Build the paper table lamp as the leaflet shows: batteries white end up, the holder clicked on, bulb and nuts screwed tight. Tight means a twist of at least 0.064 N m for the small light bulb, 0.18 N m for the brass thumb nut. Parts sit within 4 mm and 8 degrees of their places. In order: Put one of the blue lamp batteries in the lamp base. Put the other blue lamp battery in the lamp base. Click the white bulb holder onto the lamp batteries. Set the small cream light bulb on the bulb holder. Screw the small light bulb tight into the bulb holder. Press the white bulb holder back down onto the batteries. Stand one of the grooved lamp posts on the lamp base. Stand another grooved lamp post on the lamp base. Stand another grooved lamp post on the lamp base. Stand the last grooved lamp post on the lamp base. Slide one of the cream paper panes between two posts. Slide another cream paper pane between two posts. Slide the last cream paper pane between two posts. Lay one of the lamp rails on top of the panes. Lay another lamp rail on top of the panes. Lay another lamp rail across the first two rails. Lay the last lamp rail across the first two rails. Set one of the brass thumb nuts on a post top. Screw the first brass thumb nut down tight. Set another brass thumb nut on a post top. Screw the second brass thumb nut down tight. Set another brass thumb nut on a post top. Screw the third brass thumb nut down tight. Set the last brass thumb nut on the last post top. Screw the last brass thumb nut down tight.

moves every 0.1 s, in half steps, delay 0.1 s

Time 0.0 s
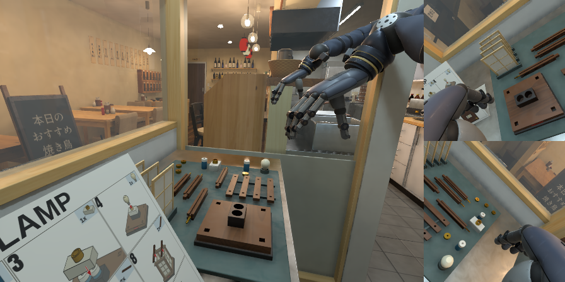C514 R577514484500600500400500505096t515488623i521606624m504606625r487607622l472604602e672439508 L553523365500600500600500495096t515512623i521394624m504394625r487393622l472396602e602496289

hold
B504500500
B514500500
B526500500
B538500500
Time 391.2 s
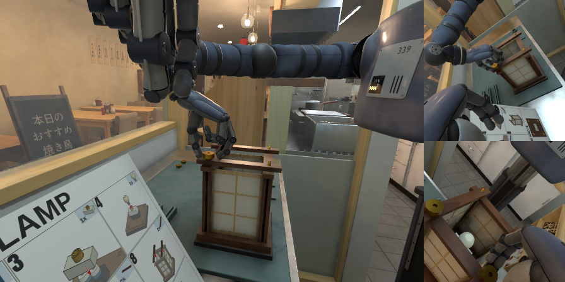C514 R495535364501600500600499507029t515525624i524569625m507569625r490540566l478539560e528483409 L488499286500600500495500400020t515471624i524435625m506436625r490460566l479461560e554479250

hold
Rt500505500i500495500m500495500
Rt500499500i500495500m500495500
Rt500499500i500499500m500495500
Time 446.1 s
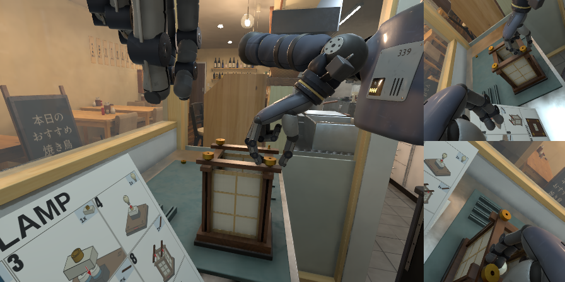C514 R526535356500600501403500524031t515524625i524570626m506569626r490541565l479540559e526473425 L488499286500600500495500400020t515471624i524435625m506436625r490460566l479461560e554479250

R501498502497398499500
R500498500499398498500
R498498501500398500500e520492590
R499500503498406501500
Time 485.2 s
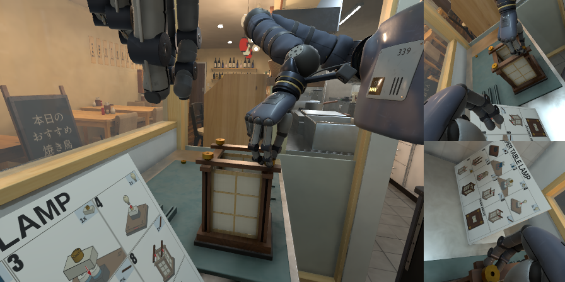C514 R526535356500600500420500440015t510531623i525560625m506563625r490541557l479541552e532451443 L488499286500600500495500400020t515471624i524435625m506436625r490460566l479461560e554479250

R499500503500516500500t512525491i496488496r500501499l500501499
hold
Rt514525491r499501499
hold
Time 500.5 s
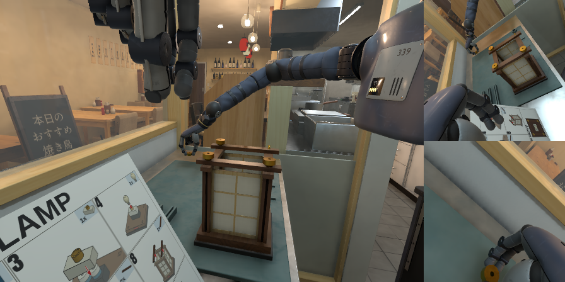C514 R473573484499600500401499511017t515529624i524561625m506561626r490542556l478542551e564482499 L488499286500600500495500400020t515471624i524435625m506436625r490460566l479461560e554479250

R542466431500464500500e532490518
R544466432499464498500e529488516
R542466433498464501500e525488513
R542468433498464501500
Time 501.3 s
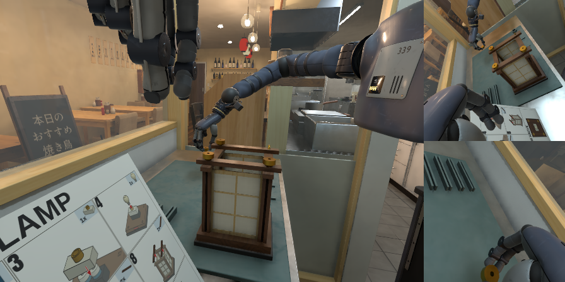C514 R492558455499600500410499457017t515529624i524561625m506561626r490542556l478542551e576477505 L488499286500600500495500400020t515471624i524435625m506436625r490460566l479461560e554478250

R542468433500464500500e499482498
R542466433500464500500e497484497
R541466434500464500500e494488496
R542466433499466498500
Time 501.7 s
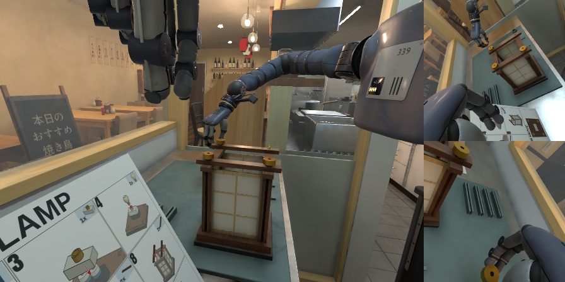C514 R501550440498600500425498434017t515529624i524561625m506561626r490542556l478542551e576474505 L488499286500600500495500400020t515471624i524435625m506436625r490460566l479461560e554479250

R542466433499466498500
R541466434500464500500
R541468434500464500500
R542468433500464500500
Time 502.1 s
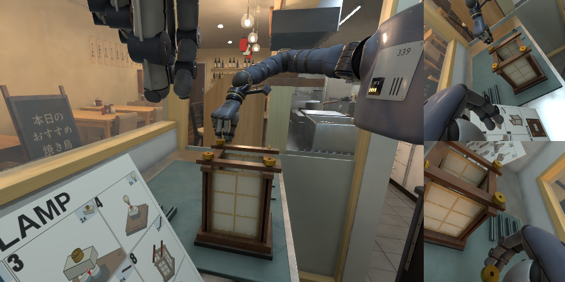C514 R510543425498600499445498416017t515529624i524561625m506561626r490542556l478542551e573472504 L488499286500600500495500400020t515471624i524435625m506436625r490460566l479461560e554479250

R542466433498464501500
R542466433497464499500e467480480
R542468433499466498500
R541468434500466500500
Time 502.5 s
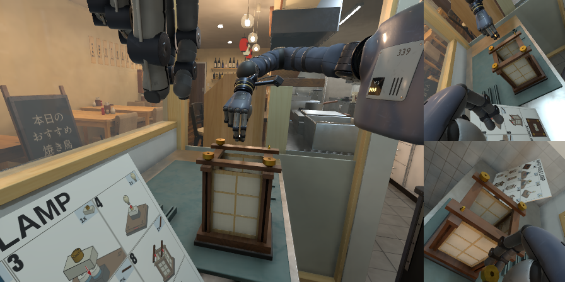C514 R520535410498600498471498404017t515529624i524561625m506561626r490542556l478542551e567469500 L488499286500600500495500400020t515471624i524435625m506436625r490460566l479461560e554479250

R541468434500464500500
R541468436500464500500
R540474438500468500500
R532500453500476500500e463494466
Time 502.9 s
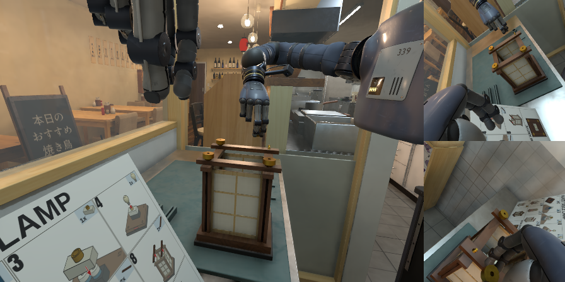C514 R529528395498600498497498400017t515529624i524561625m506561626r490542556l478542551e557465493 L488499286500600500495500400020t515471624i524435625m506436625r490460566l479461560e554479250

R518524472498484501500e474504476
R508520488
hold
R501500502499500498500
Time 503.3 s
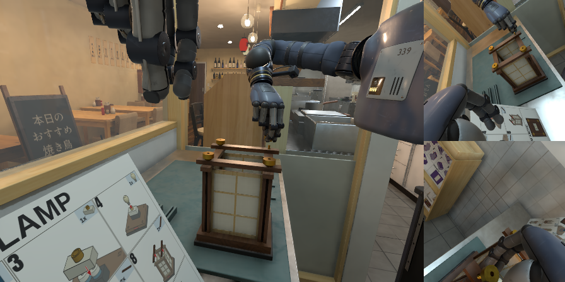C514 R534530388498600498510498401017t515529624i524561625m506561626r490542556l478542551e551465487 L488499286500600500495500400020t515471624i524435625m506436625r490460566l479461560e554479250

R500500500
Rt500521494r500501500
hold
hold
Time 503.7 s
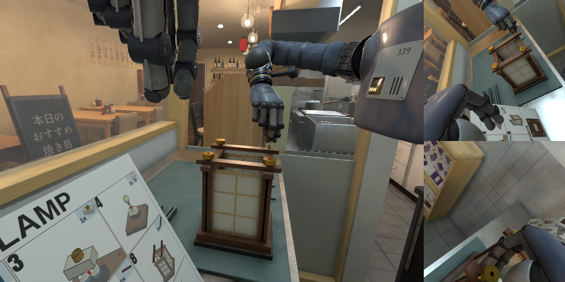C514 R534531388499600498511498401017t515529624i524561625m506561626r490543556l478542551e551465487 L488499286500600500495500400020t515471624i524435625m506436625r490460566l479461560e554479250

hold
hold
hold
R502504499501500502500
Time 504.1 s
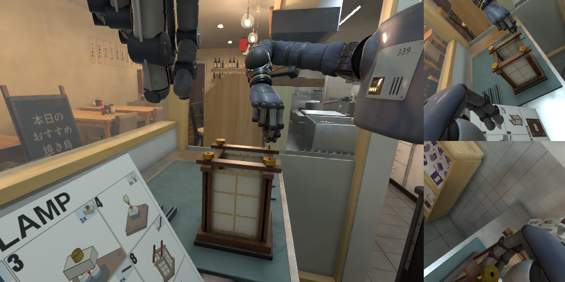C514 R534531388499600498510498401017t514529625i524561625m506562626r490543556l478542551e551465487 L488499286500600500495500400020t515471624i524435625m506436625r490460566l479461560e554479250

R505510496503500503500
R505510496
R502508499
R501508502
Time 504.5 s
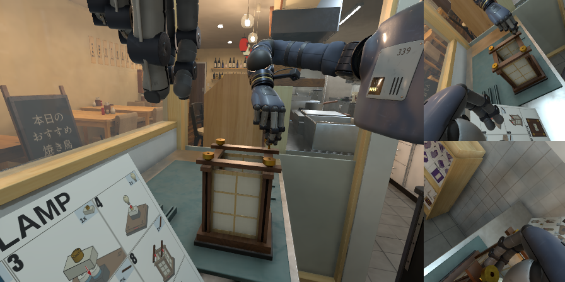C514 R534532387497600499511499401017t514529625i524561625m506562626r490543556l478542551e550465486 L488499286500600500495500400020t515471624i524435625m506436625r490460566l479461560e554479250

R501508502
R501510502
R500510500
hold
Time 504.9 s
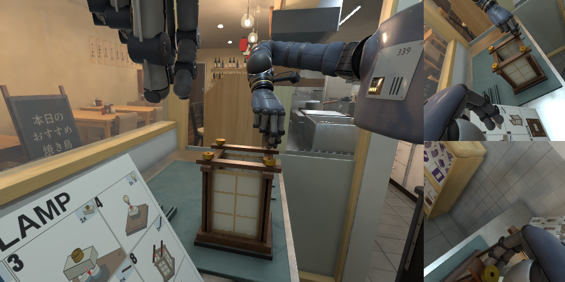C514 R534534388498600499511499401017t514529625i524561625m506562626r490543556l478542551e550466486 L488499286500600500495500400020t515471624i524435625m506436625r490460566l479461560e554479250

hold
R500502500501516502500t502520494
R500502500501532502500t502519494i499492497m500489495
R501502502500546500500t503518495i499493498
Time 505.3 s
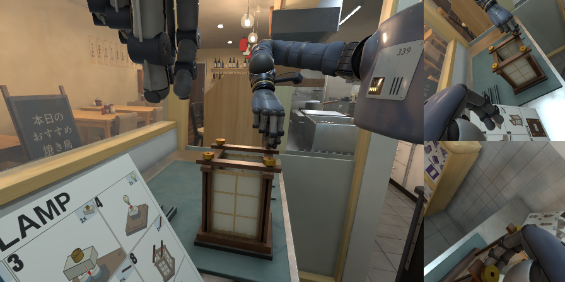C514 R534535388497600500502500400017t514529625i524561625m506562626r490543556l478542551e550465486 L488499286500600500495500400020t515471624i524435625m506436625r490460566l479461560e554479250

R501504502501556497500t503517495e505494502
R502504499502564499500m499490496e499534512
R500504500500570500500
R500502500498572501500t503517495i499494498
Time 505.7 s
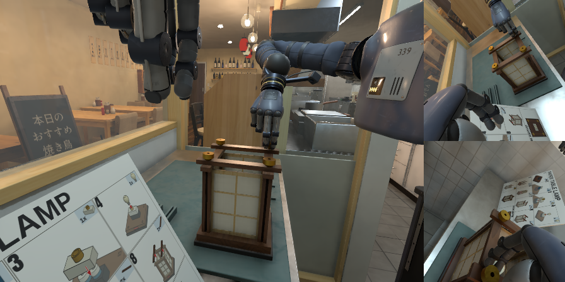C514 R534535388497600501460500408017t514529625i524560625m506562626r490543556l478542551e551465487 L488499286500600500495500400020t515471624i524435625m506436625r490460566l479461560e554479250

R500502500500564500500t503516495
R499502498500548500500
R499502498501524502500
hold
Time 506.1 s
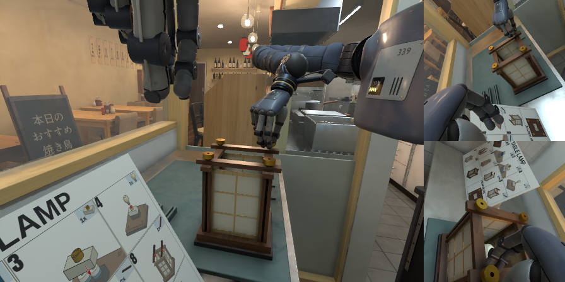C514 R534535387498600502427500432017t515529624i524560625m506561626r490543556l478542551e546471484 L488499286500600500495500400020t515471624i524435625m506436625r490460566l479461560e554479250

hold
Rt502513497i499496499m500493497
Rt501505499i499498499m500497499
Rt500499500i500501500m500501500
Rt500498500i500502500m500502500
Rt500497500i500503500m500503500
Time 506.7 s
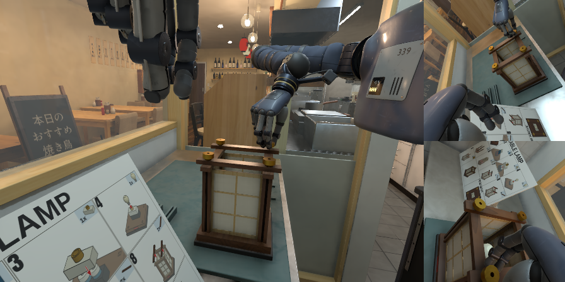C514 R534535387497600502426499433020t514527625i524562625m506563626r490543556l478542551e546471483 L488499286500600500495500400020t515471624i524435625m506436625r490460566l479461560e554479250

Rt500496500i500504500m500504500
Ri500505500m500506500r500500503l500499501
Rt501499500i500505501r500498506l501498505
Rr500499504l500498504
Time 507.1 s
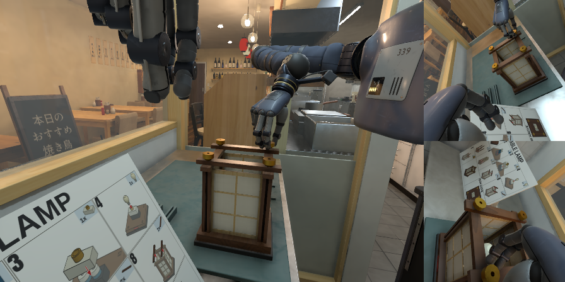C514 R534535387497600502426500433029t514523625i524567625m506568626r490543558l478541551e546471483 L488499286500600500495500400020t515471624i524435625m506436625r490460566l479461560e554479250

Rr500498505l500499506
Rt500501500
R501500502499486498500r500498503l501500504
R501500502499470498500r500500502
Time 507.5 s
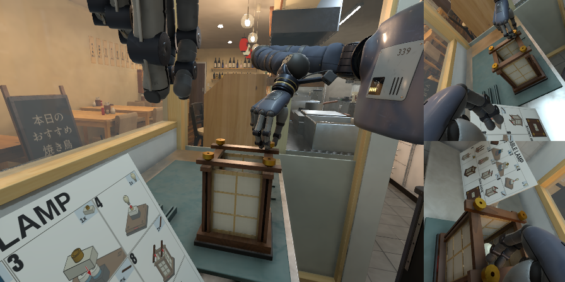C514 R534535387498600502427500432031t515524625i524569626m506570626r490540564l478539558e546471483 L488499286500600500495500400020t515471624i524435625m506436625r490460566l479461560e554479250

R501500502500452500500r500500502e523476523
R501500502500438500500
R500498500499434498500
R500498500499434498500
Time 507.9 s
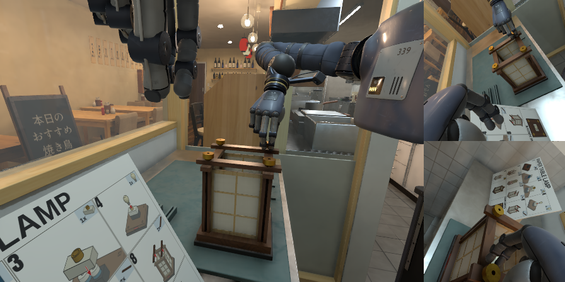C514 R535535388498600502459501409030t515524625i524569626m506570626r490540566l479540560e550467487 L488499286500600500495500400020t515471624i524435625m506436625r490460566l479461560e554479250

R497500499498436501500
R497500499498438501500e491500489
R500500500500432500500
R501498502500424500500
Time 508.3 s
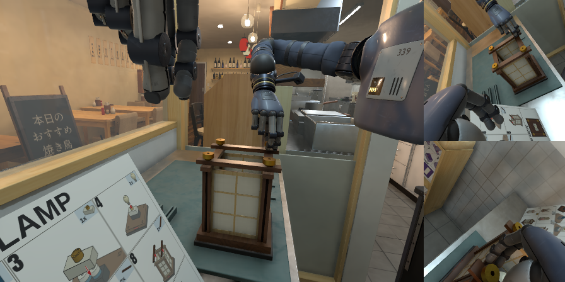C514 R534535388497600500506500400030t515524625i524569626m506570626r490540566l479540560e550464486 L488499286500600500495500400020t515471624i524435625m506436625r490460566l479461560e554479250

R503500501499416498500
R500500500499406498500e454534450
R499500498502400499500
R499500498502398499500e449514424
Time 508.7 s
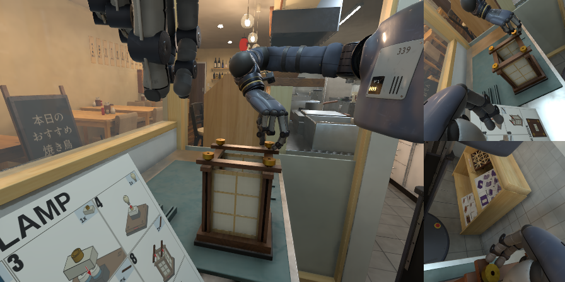C514 R534534388499600498567500426030t515524625i524569626m506570626r490540566l479540560e543473479 L488498287500600500495500400020t515471624i524435625m506436625r490460566l479461560e554478250

R502502499502396499500
R500500500501396502500e458502416
R501500502501396502500
R501500502503396501500e471490415
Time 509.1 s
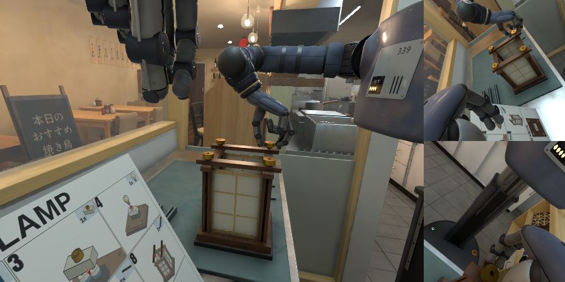C514 R534534388500600498600500495030t515524625i524569626m506570626r490540566l479540560e532475462 L488498286500600500495500400020t515471624i524435625m506436625r490460566l479461560e554478250

R500502500503396503500
R497500499502398504500e485468428
R500500500502402504500e492454438
R501498502503414503500e497460453
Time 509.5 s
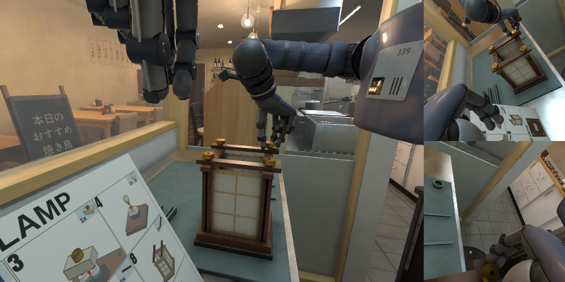C514 R534534387501600499574500567030t515524625i524569626m506570626r490540566l479540560e527472445 L488499286500600500495500400020t515471624i524435625m506436625r490460566l479461560e554479250

R501500502503434501500e501462462
R499500503501466502500
hold
R500500500500500500500
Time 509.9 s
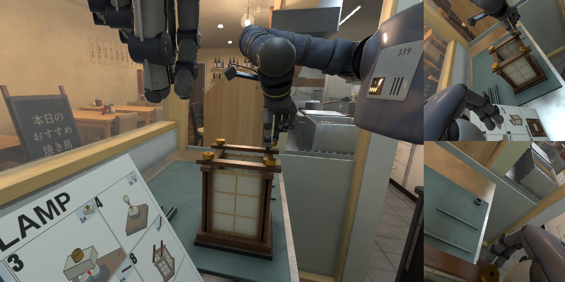C514 R534534388500600500542500591030t515524625i524569626m506570626r490540566l479540560e527465437 L488499286500600500495500400020t515471624i524435625m506436625r490460566l479461560e554479250

hold
Rt500506500i500493500m500494500
hold
Rt500506500i500493500m500494500
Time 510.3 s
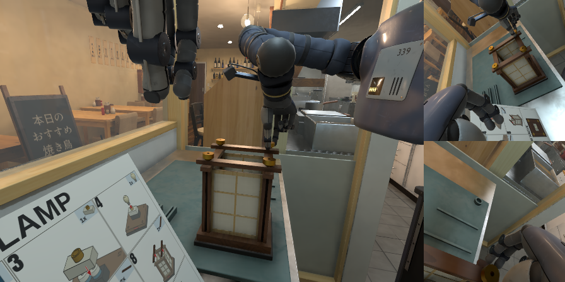C514 R534534388500600500542500591024t515527625i524566626m506567626r490540566l479540560e527465437 L488499286500600500495500400020t515471624i524435625m506436625r490460566l479461560e554479250

Rt500500499i500495499m500494499
Ri499498499m500494499
Rt500505499i499496499m500498499
R500500500t501512498i499494499m500498499r500500498l500500499
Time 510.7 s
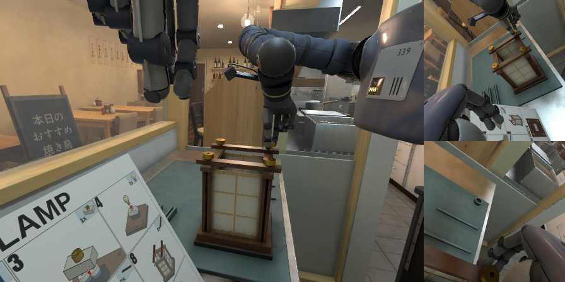C514 R534534388500600500543500591020t515527624i524562626m506561626r490540566l479540560e527465437 L488499286500600500495500400020t515471624i524435625m506436625r490460566l479461560e554479250

Rt501515497i499493498m500497498r500500497l500500497
R500500500500502500500t501513497m500496498r500500497
R501500502500516500500r500500497l501500497e501498502
R501500502500534500500r500500497
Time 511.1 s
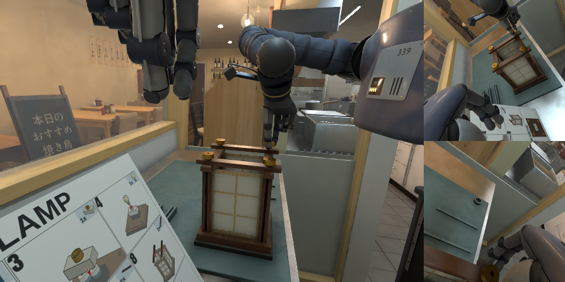C514 R534534388500600500545500590018t515529625i524562626m506562625r490540563l479540557e527465437 L488499286500600500495500400020t515471624i524435625m506436625r490460566l479461560e554479250

R500500500500554500500r500500497l501501498
R500500500500570500500t503512497r500500497l500500498e503506531
R500500500498584501500
R501500502498594501500r500501497l500500498e512504561
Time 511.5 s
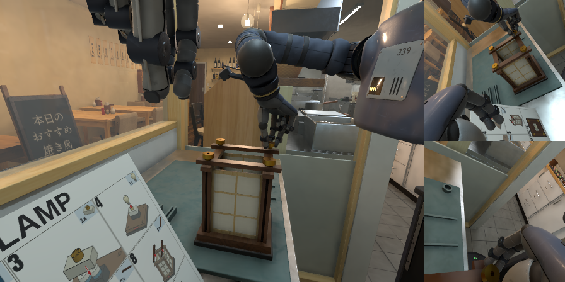C514 R534534388500600500579500561018t514529624i524562626m507562625r490540559l479540554e528466442 L488499286500600500495500400020t515471624i524435625m506436625r490460566l479461560e554479250

R501500502500598500500
R500500500500600500500t503513497i499492498m499494498l500501498e522502573
R500500500497600499500t504515496r499501499e530498581
R500500500498600501500t504516495i498491497m499493497l500501499
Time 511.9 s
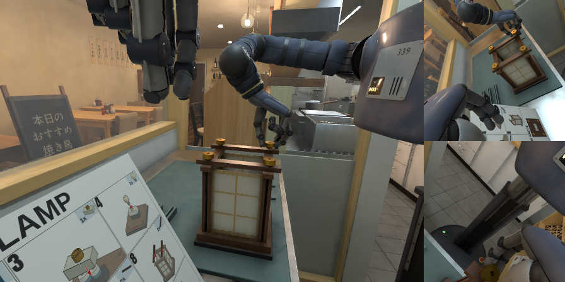C514 R534535388500600500599500489018t514530625i525562626m506562625r491541557l479541552e531467456 L488499286500600500495500400020t515471624i524435625m506436625r490460566l479461560e554479250

R501500502500598500500r499502499l500501499e540486576
R501500502500598500500i498490497
R500500500498600501500e550472568
R502500499498598501500
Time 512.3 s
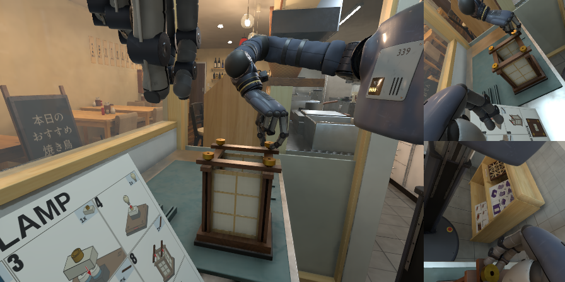C514 R534535388500600501564501423017t515530624i525562626m505561625r490543556l478542551e539464472 L488499286500600500495500400020t515471624i524435625m506436625r490460566l479461560e554479250

R502500499498588501500e542444531
R502500499500580500500
R499500498500564500500
R501500497500538500500
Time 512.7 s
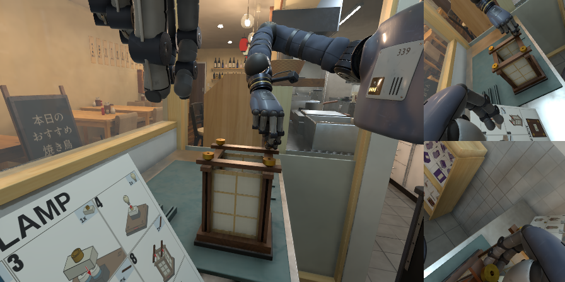C514 R534535388500600500505500400017t515530624i525562626m505561625r490543556l478542551e549451479 L488499287500600500495500400020t515471624i524435625m506436625r490460566l479461560e554479250

R500500500500520500500t503513497i498491498m501496499e508452474
R500500500500514500500t503512497i498492498m501497499
R500500500500514500500
R500500500500516500500
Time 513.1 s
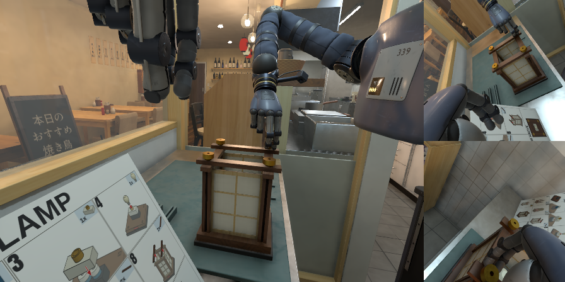C514 R534535387500600500488500401018t515529624i525562626m506562625r490543556l478542551e551440474 L488499286500600500495500400020t515471624i524435625m506436625r490460566l479461560e554479250

R500500500501516502500i498493497
R503500501503514501500e506466469
R500500500500514500500e502502504
R500500500499516498500
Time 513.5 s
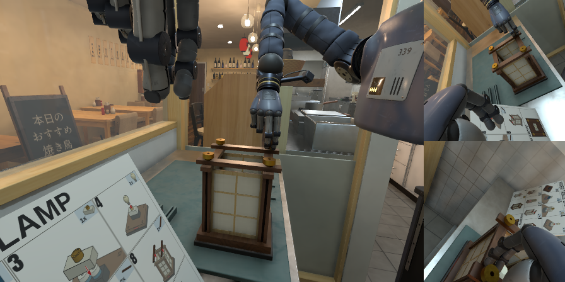C514 R534535387500600501477501403018t515529624i524562626m507562625r490543556l478542551e552430466 L488499286500600500495500400020t515471624i524435625m506436625r490460566l479461560e554479250

R501500502500516500500t503514496i499492497m499496498
R500500500500516500500t503516495i499491497m499495498
R500500500500516500500i498490497
R500500500500528500500t503511497i498492498m500497499
